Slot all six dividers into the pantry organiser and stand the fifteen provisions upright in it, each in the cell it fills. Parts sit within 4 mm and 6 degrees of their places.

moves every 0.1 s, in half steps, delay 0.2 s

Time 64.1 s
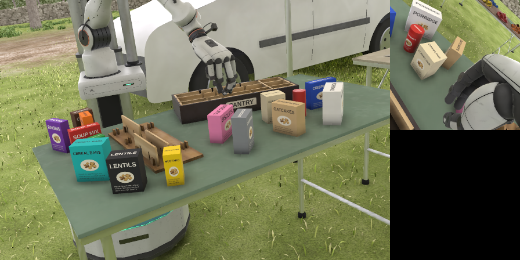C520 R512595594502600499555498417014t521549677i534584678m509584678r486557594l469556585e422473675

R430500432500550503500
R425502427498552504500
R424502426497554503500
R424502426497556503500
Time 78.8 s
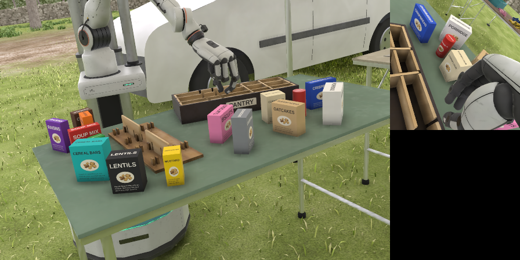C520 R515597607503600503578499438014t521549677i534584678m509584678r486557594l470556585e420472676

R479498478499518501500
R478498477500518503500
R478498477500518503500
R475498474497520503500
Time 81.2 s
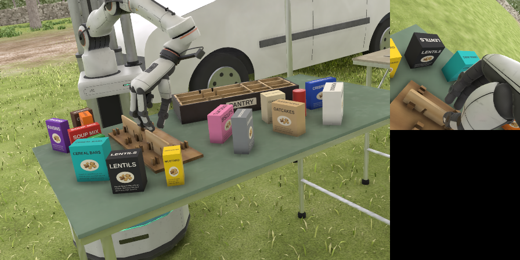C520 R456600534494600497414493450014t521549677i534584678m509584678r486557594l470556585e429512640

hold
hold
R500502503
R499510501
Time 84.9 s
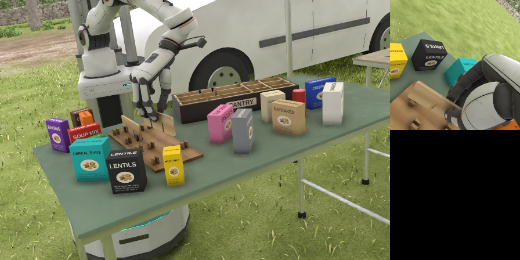C520 R461590539494600497428494431001t522556676i533578678m509578677r486560580l469559572e426495649

R547470558504432496500
R549478561504430496500
R548486565503432494500
R545492568503432494500
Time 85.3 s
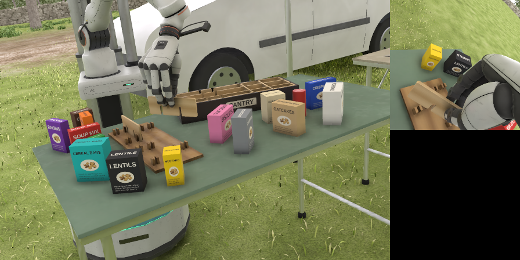C520 R472584550497600498471497404001t522556676i533578678m509578677r486560580l469559572e419479661

R538496566503438494500
R534500562502444493500
R527500554500452494500
R520500547502460496500
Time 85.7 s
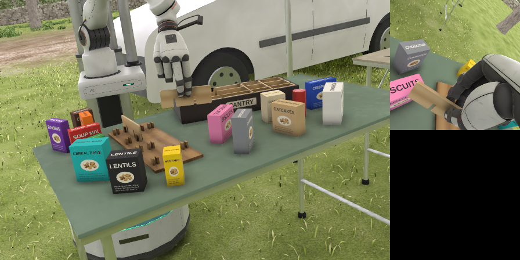C520 R482583564499600498520499402001t522556676i533578678m509578677r486560580l469560572e413471670

R514502541503468497500
R512502536502474496500
R511500531502476496500
R508502528502478496500
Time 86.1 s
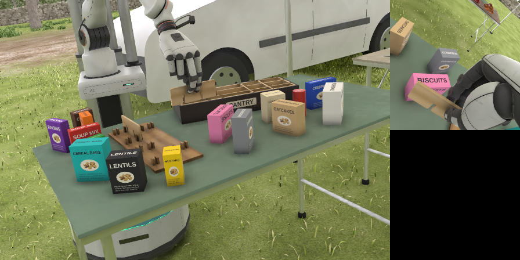C520 R487584574501600498548498412001t522556676i533578678m509578677r486560580l469560572e410468673

R506502527502480496500
R506502527503482497500
R506500527501482499500
R506500527501482499500
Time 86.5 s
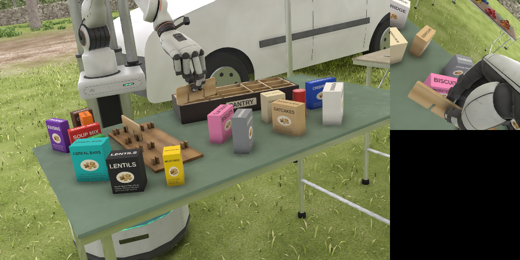C520 R489584581503600499562497421001t522556676i533578678m509578677r486560580l469559572e408467674

R505500528501482499500
R505500528500480497500
R506500530502480496500
R505500531502478496500
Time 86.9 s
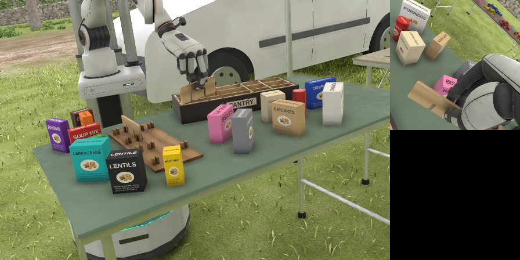C520 R491585587503600499572497431001t522556676i533578678m509578677r486560580l469559572e407466676

R505500537501476499500
R505502540501474499500
R507502545500472497500
R506502550500468497500
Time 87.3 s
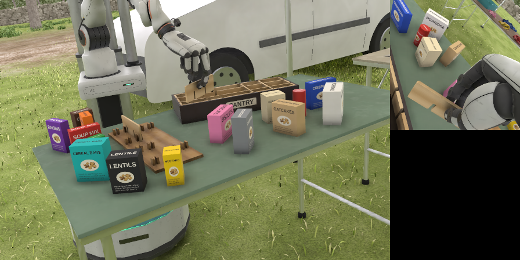C520 R493586594505600500583496444001t522556676i533578678m509578677r486560580l469559572e406466677

R506502558500462497500t501517494i498491496r499501499
R504504565500458494500
R504504574500452494500
R502506584499446496500
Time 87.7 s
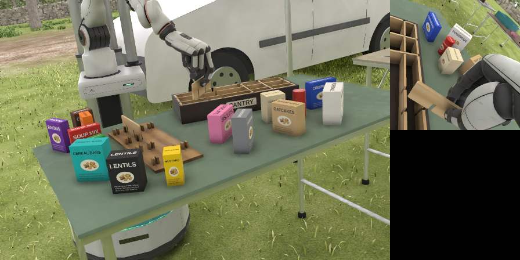C520 R495587606506600500595494468001t521556676i533578678m509578677r486560579l469560572e405465678

R502512584499446496500
R499516578500450497500
R499518554501466499500
R499518531501480499500
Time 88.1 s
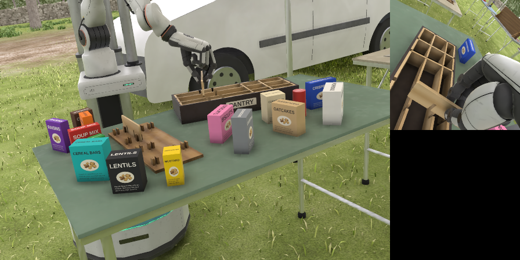C520 R496589623510600500599490507001t521556676i533578678m509578677r485561579l469560572e406465679

R497512514
R496502504503498500500
hold
hold
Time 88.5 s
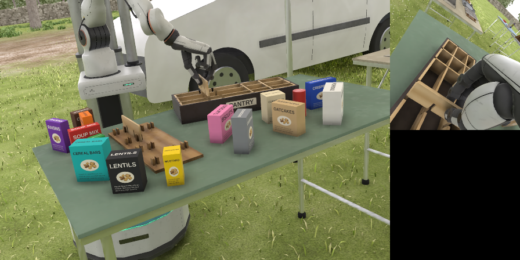C520 R496592629510599501597490520001t521556676i533578678m509578677r485561579l469560572e407465678

R500500500
R500502500501500501500
R501508501
R501512501499498501500
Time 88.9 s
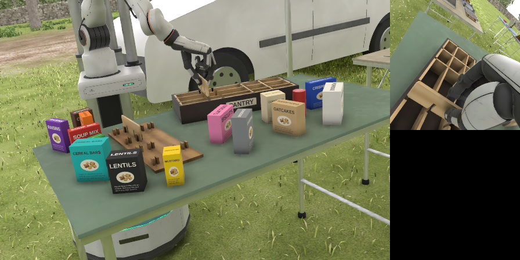C520 R496592629510599502597490520001t521556676i533578678m509578677r485561579l469560572e408466677

R500514500
R497512500500500500500
R496510501
R499506501
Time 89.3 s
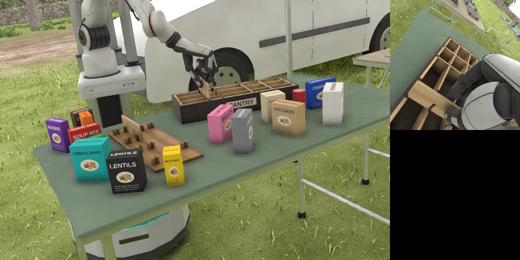C520 R497595629509600502597491521001t521556676i533578678m509578677r485561579l469560572e409467675

R499502501
hold
hold
hold
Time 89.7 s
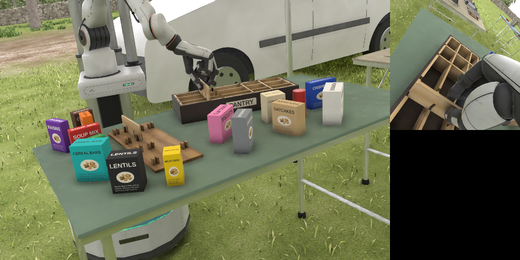C520 R497597629509600502597491521001t521556676i533578678m509578677r485561579l469560572e410467675

R499502501
R499510501
R497526500
R497538500
R499546501
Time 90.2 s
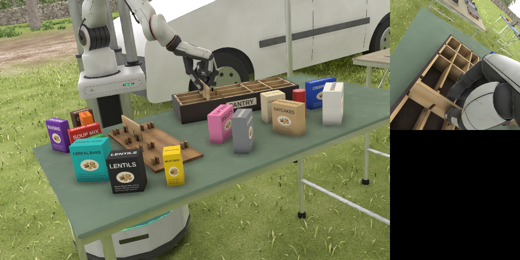C520 R497599629509600502597491521001t521556676i533578678m509578677r485561579l469560572e411468673

R499544501
R496530501497500500500
R497514500t501513496i499493498m499494498
R499504501t500504499i500498499m500498499
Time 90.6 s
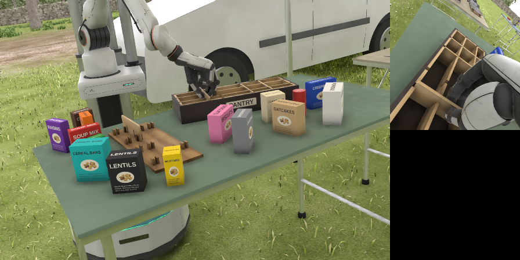C520 R497608629509600502597491521001t521556676i533578678m509578677r485561579l469560572e415472669

Rt500499500i500501500m500501500
Rt500499500
Rt500499500i500502500m500502500
Rt500498500i500502500m500502500
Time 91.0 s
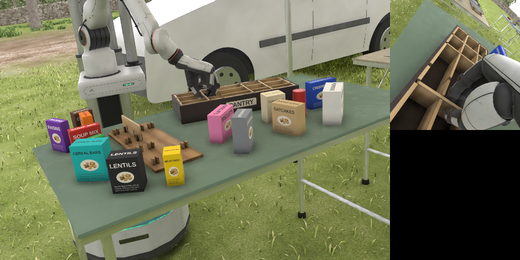C520 R497610629509600501597491521004t521554677i534579678m509579678r485561579l469560572e415472669

Rt500497500i500504500m500504500
Rt500496500i500503500m500502500r500499501l500499501
Rm500502500r500499505l501497504
Rr500498505l502496506
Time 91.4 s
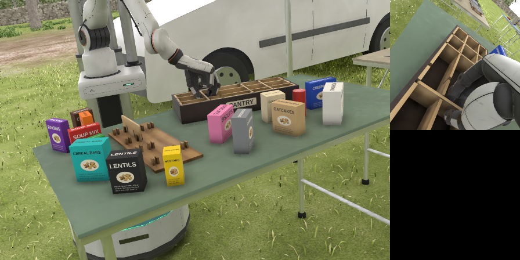C520 R497610629509600501597491521010t521552677i534583678m509583678r485561579l469560572e415472669

Rr500498509l501499506
Rt500499500l501499504
Rr500500505
Rr500500503l501500502
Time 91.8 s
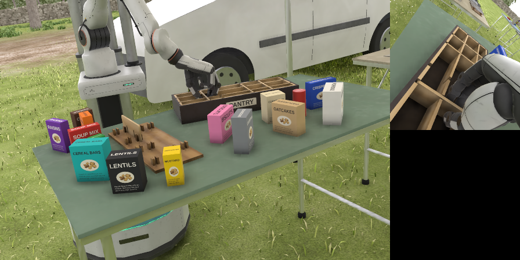C520 R497610629509600501597491521013t521550677i534584678m509584678r486558588l469556579e415472669

Rr500500503l501500502
R499496501r500500503l500500502
R499482501l500500503
R499464499
R503446492500506500500
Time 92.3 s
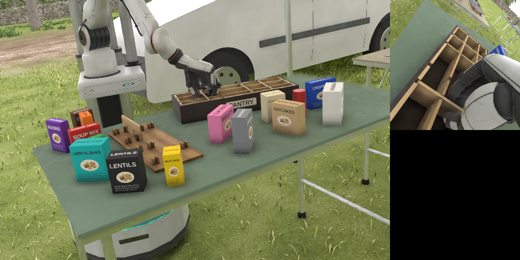C520 R497609629509600501597491521014t521549677i534584678m509584678r486557593l469556583e414472670

R511438476501514501500
R522448451503526503500
R532466429503538503500
R533480419503542503500
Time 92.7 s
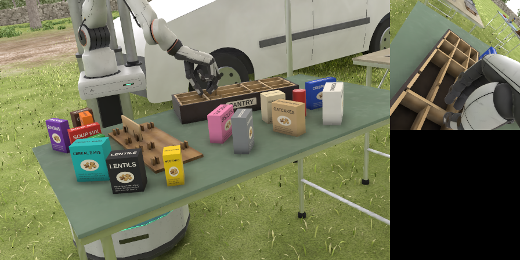C520 R499598625508600501599492513014t521549677i534584678m509584678r486558594l469556584e411469673

R530484416501544501500
R525486419500542500500
R519488427499538501500
R514490434499536501500
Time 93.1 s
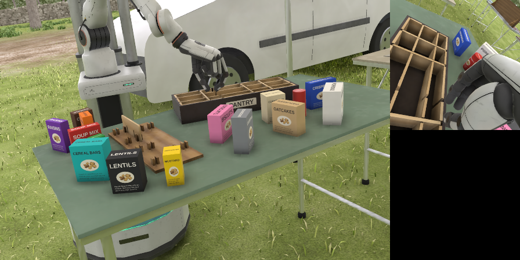C520 R506594606506600502598494481014t521549677i534584678m509584678r486558594l469556584e414472670

R510490441497532500500
R506490445496530501500
R503492451497528503500
R500494456499524501500
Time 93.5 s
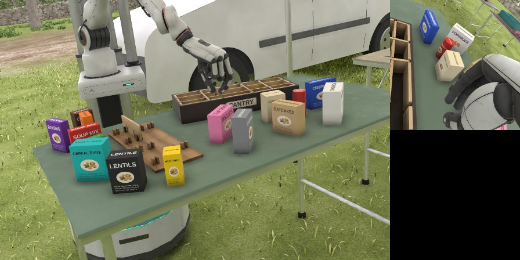C520 R509592592505600502590496456014t521549677i534584678m509584678r486558594l469556584e417474667

R498496458497524500500
R495498460497524500500
R492498463499522501500
R491498464499522501500
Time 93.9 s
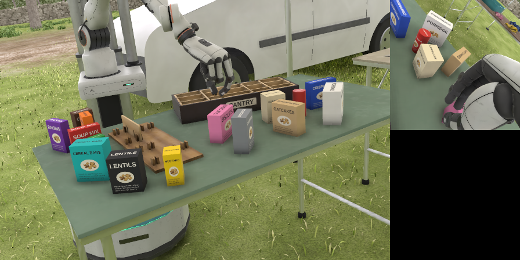C520 R509591582505600501580497440014t521549677i534584678m509584678r486558594l469556584e419476665

R490500466497522503500
R487498469497522503500
R484498468499524501500
R482498470499524501500
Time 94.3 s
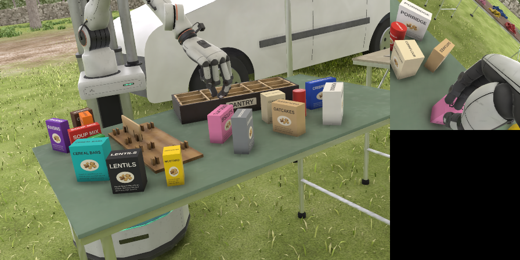C520 R508591574503600500568498427014t521549677i534584678m509584678r486558594l469556584e420478663

R480500470500524503500
R475500468500526503500
R471498467497530503500
R464498468497532503500
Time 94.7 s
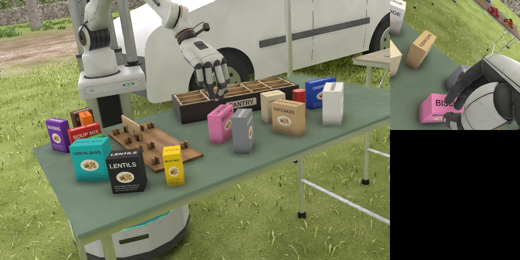C520 R504591566503600500554499416014t521549677i534584678m509584678r486558594l469556584e421480662

R457498469498536504500
R444500470498542504500
R434502474498546504500
R420504485498550504500
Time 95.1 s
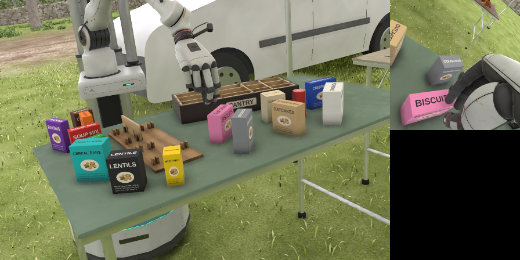C520 R496591559501600499530499404014t521549677i534584678m509584678r486558594l469556584e421481661

R411506493498554504500
R401508506498556504500
R398510517497556506500
R396510530497556506500
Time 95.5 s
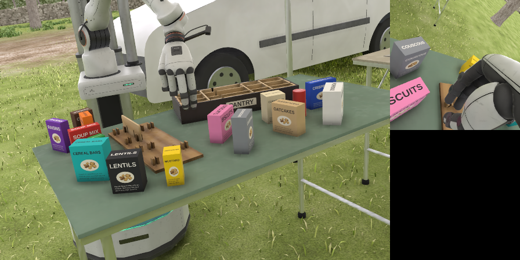C520 R478592555500600498491498400014t521549677i534584678m509584678r486558594l469556584e419479662

R397512540498554504500
R398510547498552504500
R402510554500550506500
R406510561500550506500
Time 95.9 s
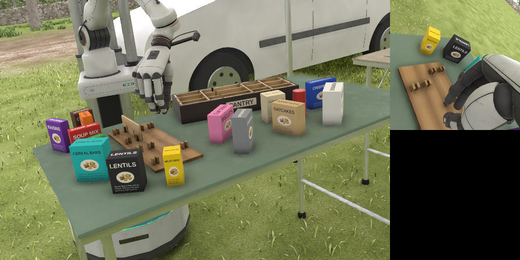C520 R456594562498600496451496413014t521549677i534584678m509584678r486558594l469556584e416475665

R412510564498550504500
R418514564500546503500
R432518556501538504500
R452522543501526504500
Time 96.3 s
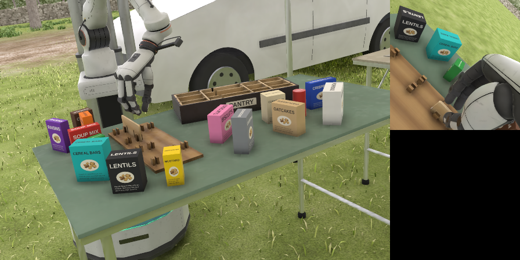C520 R437596574496600495423493437014t521549677i534584678m509584678r486558594l469556584e412471668

R472520526503514503500
R487512512
hold
hold
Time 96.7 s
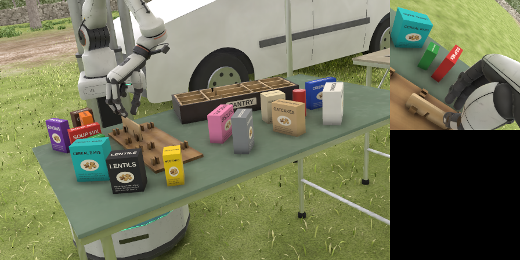C520 R429600581494600496413492451014t521549677i534584678m509584678r486558594l469556584e412472668

hold
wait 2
R498500504
hold
hold
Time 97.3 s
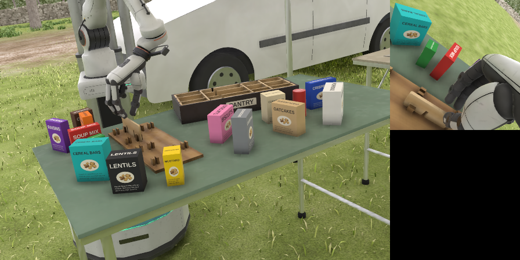C520 R428601581493600496413492451014t521549677i534584678m509584678r486558594l469556584e412472668

hold
R499502501
R497508500
R496518501
R497526503
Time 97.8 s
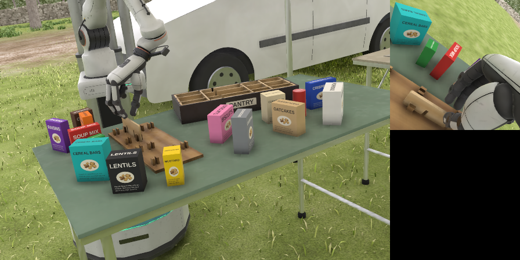C520 R429602582493600497413492451014t521549677i534584678m509584678r486558594l469556584e413472667

R499530501
R499528501
R499520501
R499512501
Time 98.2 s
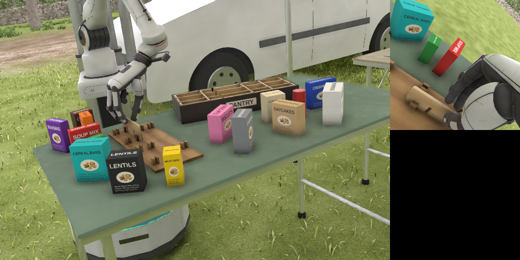C520 R428608582493600497413492451014t521549677i534584678m509584678r486558594l469556584e415475664

hold
hold
Rt500503500i500498500m500498500
R497498503t500505500i500496500m500495500
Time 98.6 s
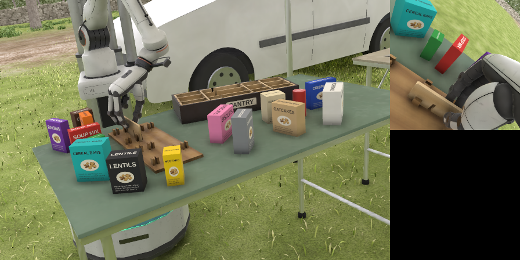C520 R428610582493600497413492451014t521549677i534584678m509584678r486558594l469556584e415476663

Rt500505500i500496500
Rt500505500i500496500m500495500
Rt500505500i500496500m500495500
Rt501500500i500495500m499500500
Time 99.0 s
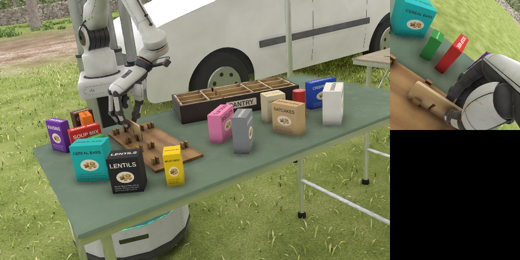C520 R428610582493600497413492451005t521553677i534579678m509579678r486558594l469556584e415476664

Rt501504499i499499500m500498499
Rt501512496i499497498m500495497r500500497l501500498
Rt502519493i498494497m500492496r500500496l501501496
Rt502520493i498492497m499491496r500500496
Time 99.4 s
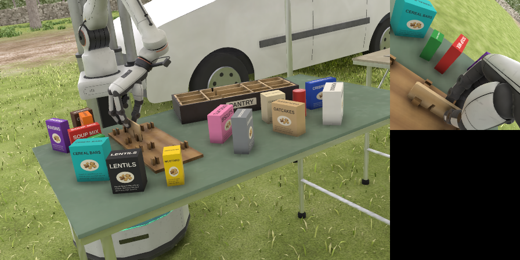C520 R428610582493600497413492451002t521554677i534578678m509578678r486558593l469556584e415476664

Ri498491497r500500496l501501496
Rr500500496l501501497
Rr500501496l501501497
Rm499491496r500501496l500501497
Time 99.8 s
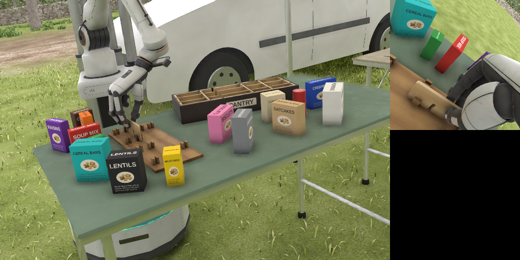C520 R428610582493600497413492451001t521556676i533578678m509578678r486558587l470557579e415476664

hold
Rr500501496l500501497
R499490501
R499478501r500501497l500501497
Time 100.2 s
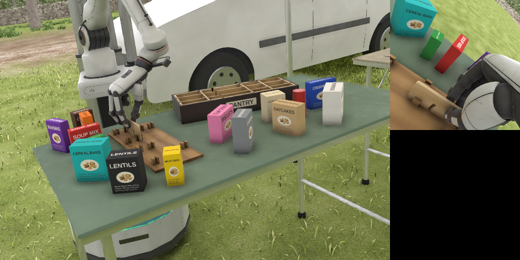C520 R428610582493600497413492451001t521556676i533578678m509578678r486559583l469559575e415476664

R499454501r499502498
R501434499500498500500
R516428493500488500500
R537438487501476499500
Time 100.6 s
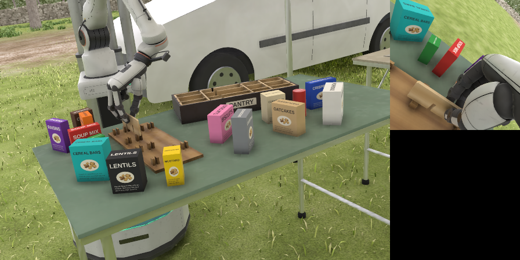C520 R429601581493600496414492450001t521556676i533578678m509578678r486560580l469560572e412472668

R564460478504460499500
R586480471504446499500
R595490473504438499500
R600492480503436497500
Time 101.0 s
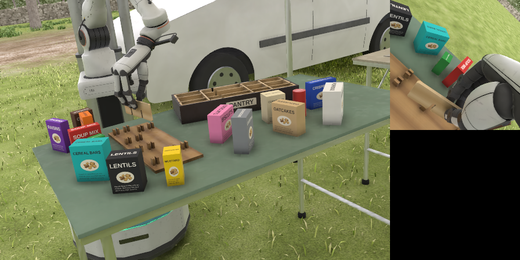C520 R442592577494600498432494427001t521556676i533578678m509577678r485561580l469560572e412470671

R601494487502438496500
R602494494500436494500
R603494504502434493500
R599494514502436493500
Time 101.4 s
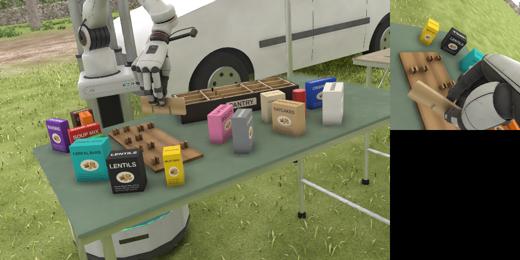C520 R465591573496600498474497403001t521556676i533578678m509577678r485561580l469560572e414470672

R591494524502438493500
R585494532502438493500
R571492534499446493500t501518494r500501499
R556494533499454493500
